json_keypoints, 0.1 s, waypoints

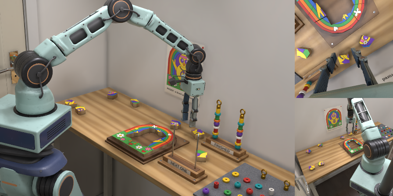R 434 -459 85, -1 1 -100, 74 67 0, 55. Base. Camera -1116 -807 848, 87 30 -39, 34 -94 4
{"arm": {"points": [434.3, -460.0, 205.3, 406.2, -483.8, 85.2, 461.2, -433.5, 85.4]}, "base": [0.0, 0.0, 0.000]}

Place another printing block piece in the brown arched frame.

{"arm": {"points": [440.3, -475.3, 201.0, 410.7, -499.0, 81.2, 468.4, -451.7, 80.8]}, "base": [0.1, -0.3, -0.001]}
